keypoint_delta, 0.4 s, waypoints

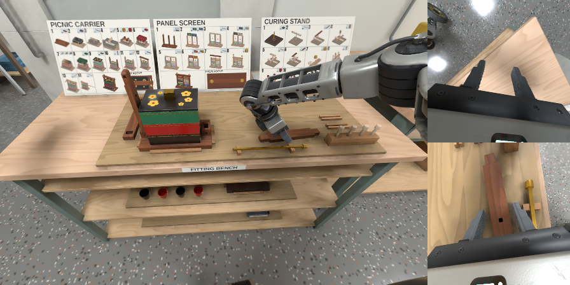R 236 413 444, 63 77 11, 17 0 -99, 53. L -566 314 305, 0 100 0, -64 0 76, 52. Base. Head -10 46. Camera 447, 0 72 69, 100 0 0

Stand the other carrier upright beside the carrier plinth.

R501505501506500458492499537 L499500500502500500502499500 B500500500 E500500
